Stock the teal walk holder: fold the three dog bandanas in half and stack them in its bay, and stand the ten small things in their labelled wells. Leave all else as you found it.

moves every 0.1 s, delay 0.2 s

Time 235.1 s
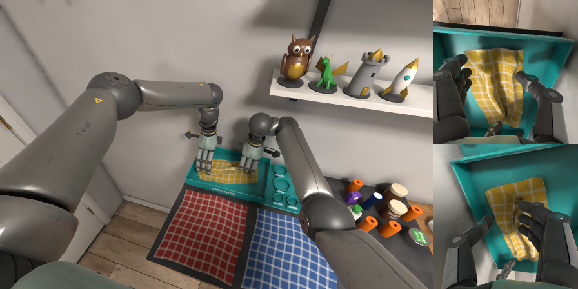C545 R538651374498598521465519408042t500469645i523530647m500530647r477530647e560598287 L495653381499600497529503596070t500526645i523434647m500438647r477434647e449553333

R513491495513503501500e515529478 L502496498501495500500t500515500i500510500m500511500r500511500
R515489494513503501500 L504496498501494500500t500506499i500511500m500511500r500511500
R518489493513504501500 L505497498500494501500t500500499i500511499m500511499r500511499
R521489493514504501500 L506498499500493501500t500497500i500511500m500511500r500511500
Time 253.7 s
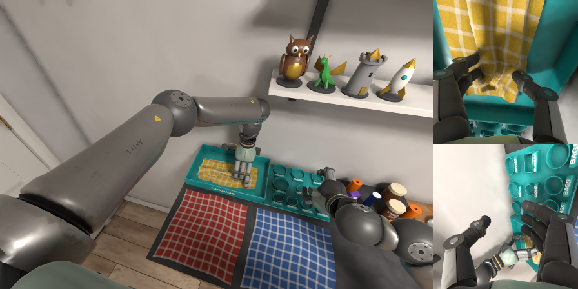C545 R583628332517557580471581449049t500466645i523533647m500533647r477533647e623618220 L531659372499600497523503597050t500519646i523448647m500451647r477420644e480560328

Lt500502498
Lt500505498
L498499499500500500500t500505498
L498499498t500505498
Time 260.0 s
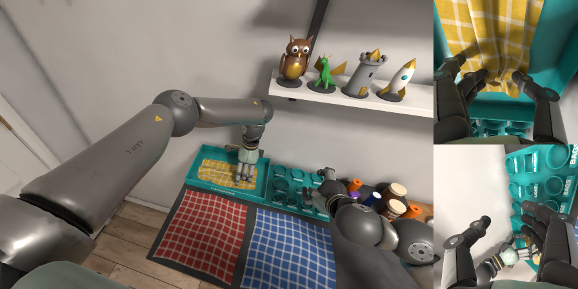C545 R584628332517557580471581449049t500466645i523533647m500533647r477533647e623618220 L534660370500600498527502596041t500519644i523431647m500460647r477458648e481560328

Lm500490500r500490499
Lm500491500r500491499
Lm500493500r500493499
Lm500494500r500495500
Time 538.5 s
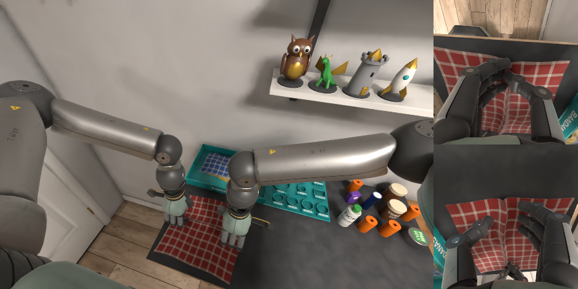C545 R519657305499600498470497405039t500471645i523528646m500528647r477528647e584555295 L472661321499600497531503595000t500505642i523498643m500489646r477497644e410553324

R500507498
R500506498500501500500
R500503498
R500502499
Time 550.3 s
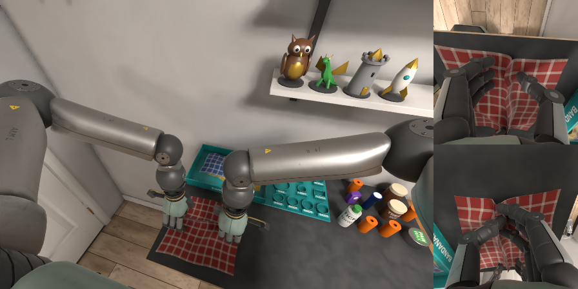C545 R516656305499600498469498405000t500491643i523495643m500507647r477494643e582555295 L473660319499600497531503595034t500526645i523475647m500475647r477475647e410553324

L501500499
L501501499
L501501498
L501501498
L501502499
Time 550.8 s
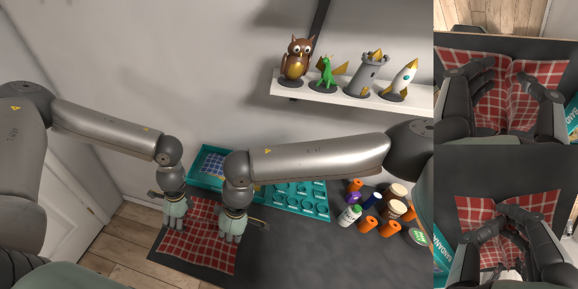C545 R516656305499600498469498405000t500491643i523495643m500507647r477494643e582555295 L473660319499600497531503595034t500527645i523475646m500475647r477475647e410554324

L500502499
L500502499
hold
Lt500502501
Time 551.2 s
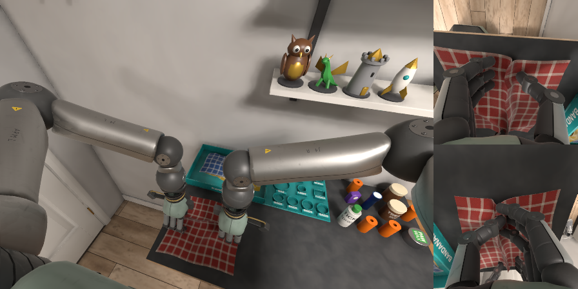C545 R516656305499600498469498405000t500491643i523495643m500507647r477494643e582555295 L473661319499600498531502595034t500526644i523475646m500475647r477475647e410554324

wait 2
Lt500498501i500503500m500503500r500504500
Lt500499500i500501500m500501500r500502499
Lt500492498i500504499m500505499r500505499
Lt500486496i500507498m500508498r500508498
Lt500485495i500508498m500508498r500508498
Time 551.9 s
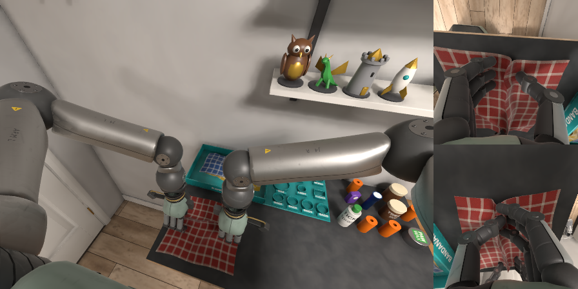C545 R516656305499600498469498405000t500491643i523495643m500507647r477494643e582555295 L473661319499600498531502595031t500525644i523476646m500476646r477477647e410554324

L500501497t500487496i500507499m500506499
Lt500492498i500506499m500505499r500505499
L501500499t500498501i500503500m500502500r500503500
L501501499t500502503i500501501m500501501r500501501
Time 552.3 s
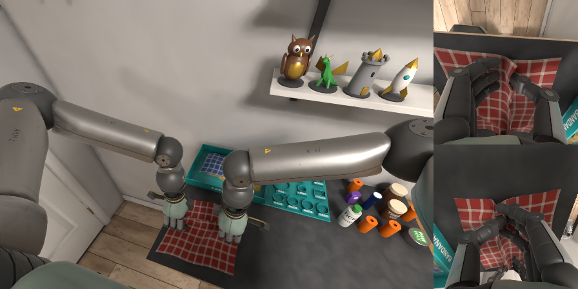C545 R516656305499600498469498405000t500491643i523495643m500507647r477494643e582555295 L473661319499600498531503595010t500512640i523483645m500484645r477484645e410554324

Lt500504503m500499501
Lt500504502
Lt500504502m500499501r500499501
Li500499501
Lt500501501i500501501m500501501r500501501
Lt500496499i500504500m500504500r500504500
L501501499t500491496i500507498m500506498r500506498
L501501500t500490496m500506498r500506498
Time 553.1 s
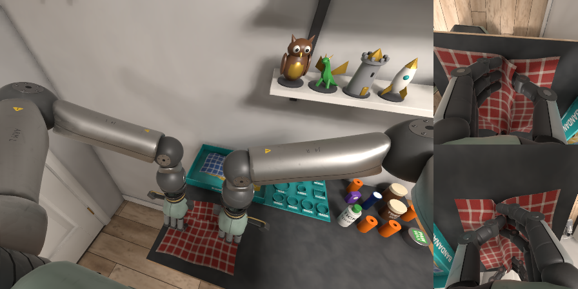C545 R516656305499600498469498405000t500491643i523495643m500507647r477494643e582555295 L473661319499600497531503595008t500512642i523486645m500486645r477487645e411554324

Lt500492497i500506498m500505498r500506498
Rr500499500 Li500505499m500505499
Lt500495498
Lt500495498r500502500
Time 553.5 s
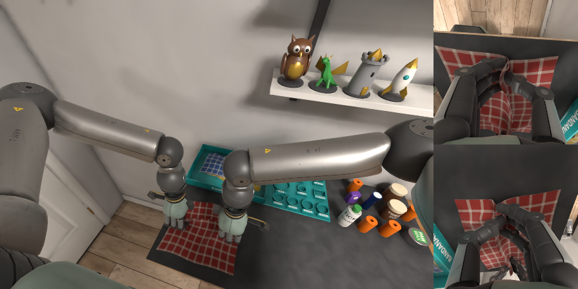C545 R516656305499600498469498405000t500491643i523495643m500507647r477494643e582555295 L473661319499600497531503595000t500506640i523492644m500489645r477493644e411554324

Lt500494498i500502500m500506499r500502500
Lm500507499
L501501499i500502500r500502500
Lt500493497i500502500m500508498
Li500503500r500502500
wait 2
Lt500492497i500502499m500509498r500502499
hold
L501501499
L501499499t500492496i500502499
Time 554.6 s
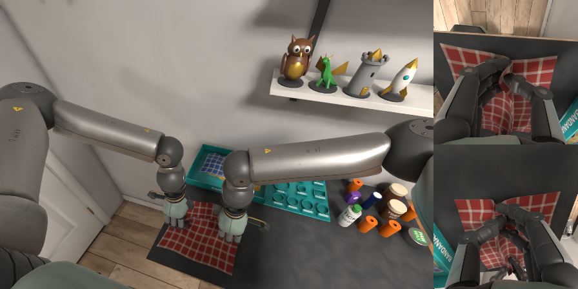C545 R516656305499600498469498405000t500491643i523495643m500507647r477494643e582555295 L473661319499600497531503595000t500505642i523496644m500489646r477496644e411554324

R501498499 L501496499r500502500
R501497499 L501491499m500510497
R501496498 L501486498501500499500
R501495498501500500500e500492500 L501483498t500491496i500502500
R501493498e499487500 L501482499501500500500
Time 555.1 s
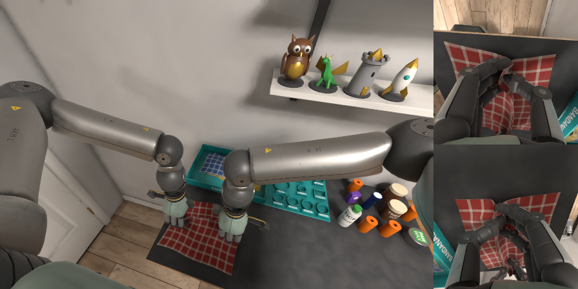C545 R516655305499600498469498405000t500491643i523495643m500507647r477494643e582554295 L473660319499600497531503595000t500505642i523497644m500489646r477497644e410553324

R501489499502500499500e497485500 L501482500502500500500r500501500
R501486500e497484499 L501482500502500499500m500511497
R502484500502500499500e500484498 L502482500502500499500m500512496r500502499
R502481500502500499500 L502481500502500500500t500491496i500501500
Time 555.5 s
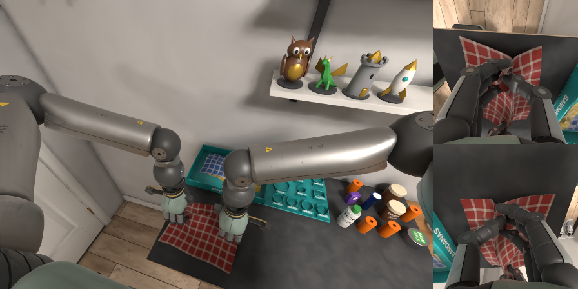C545 R516654305500600499469499405000t500491643i523495643m500507647r477494643e582550295 L474654319500600499531501595000t500505642i523498644m500488647r477498644e409550323

R502480500502500500500 L502481501502500500500
R503480501502500500500e500479496 L503482501502500499500
R503481501502500499500e496472495 L503483501502500499500t500491495
R502481501502500499500 L502482501503500500500i500501499r500502500
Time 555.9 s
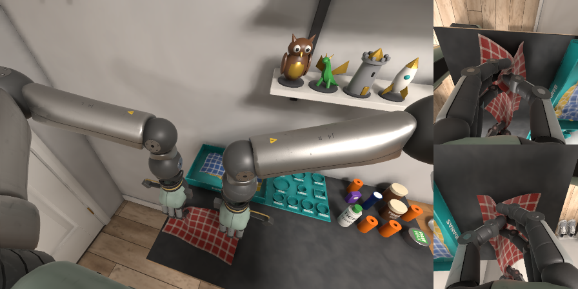C545 R517644305501600503469503405000t500491643i523495643m500507647r477493643e582543294 L474644320501600503531497595000t500504642i523499644m500488647r477499643e407545321

R502482501502500499500 L502482501503500500500
R503483502503500499500 L503482503502500499500e501484496
R504483503503500499500 L504483503502500499500t500490495e502480496
R504483504502500499500 L504483503503500500500e502482497
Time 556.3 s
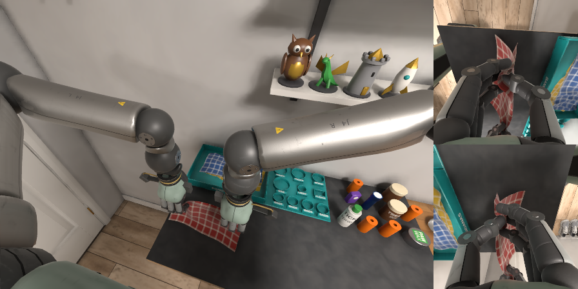C545 R518636307502600506469506405000t500491643i523495643m500507647r477494643e582533292 L475636321502600506531493595000t500504642i523500643m500488647r477500644e406541320

R504483504502500499500 L504483504503500499500
R503484504503500500500e500482493 L503484504502500499500m500513495
R503485504503500500500e498479492 L503485504502500500500
R503487503502500499500e498483493 L503487503502500500500e502488498
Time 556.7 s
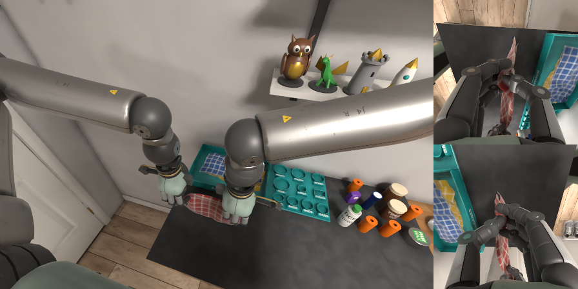C545 R519629309504599510470510405000t500491643i523495643m500507647r477494643e582528290 L477629323504599510530489595000t500504642i523500643m500488648r477500644e406534318

R503490502 L503490502e502488497
R503494501501500500500 L502493502501500500500e501492498
R502497500 Le501495499
hold
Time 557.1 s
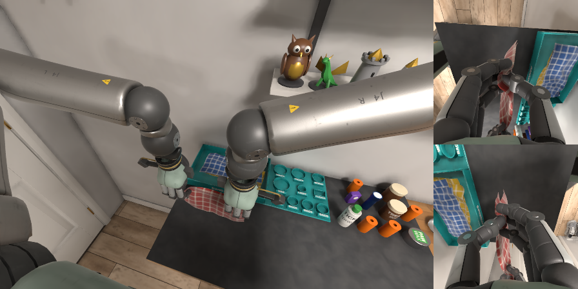C545 R520623311504599513470513406000t500491643i523495643m500507647r477494643e582520287 L478624325504599512530487594000t500504642i523500643m500488648r477500644e406529317

R500499499 L501499498
hold
hold
hold
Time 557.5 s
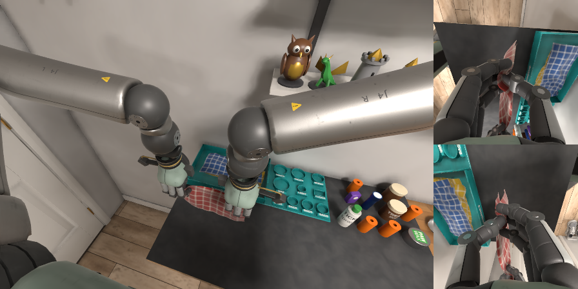C545 R520623311504599513470514406000t500491643i523495643m500507647r477494643e582520287 L478623326504599513530486594000t500504642i523500643m500488648r477500644e407528316

hold
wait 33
R502501501 L501501501501500499500
R503503504501500500500 L502502504
R504505507 L504504506501500500500
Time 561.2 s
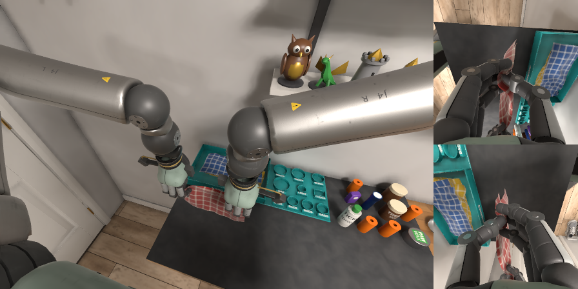C545 R520623311504599513470514406000t500491643i523495643m500507647r477494643e582520287 L478623326504599513530486594000t500504642i523500643m500488648r477500644e407528316

R504506509502500499500 L505506509502500500500
R506508512 L506508511502500499500
R506509513502500499500 L506508513502500499500
R506509514503500499500t500511495 L506508514503500499500
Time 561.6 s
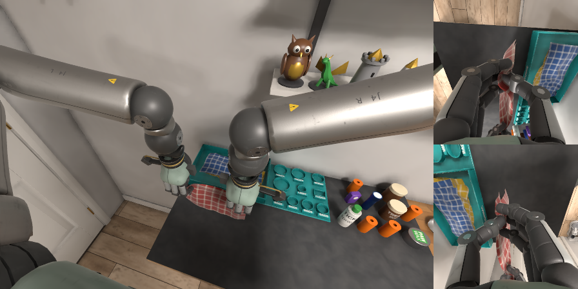C545 R521625315505599515470516406000t500491643i523495643m500507647r477494643e582522288 L479625329505599515530484594000t500504642i523500643m500488648r477500644e408529318

R506507514 L507508514
R507507514502500500500 L507507513503500499500
R507507514503500500500m500487495 L507507514
R507508514503500499500t500511495i500499500 L507507514503499500500
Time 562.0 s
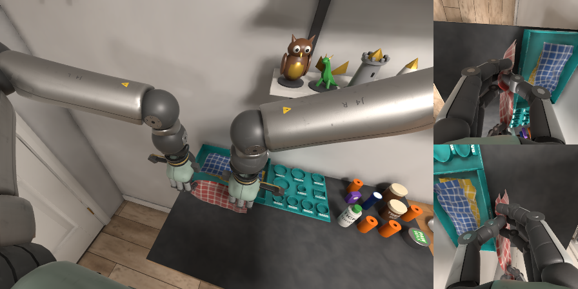C545 R524629321506598517470519406000t500491643i523495643m500507647r477494643e582524289 L482629335506598518530481594000t500504642i523500643m500488648r477500644e410532320

R507507515503500499500 L507507514503500499500e510503505
R507506515503500499500r500499500 L507506515503500499500e507502504
R507506515503500499500 L507505516503500499500e507503504
R506505515503500499500 L507505515503500499500
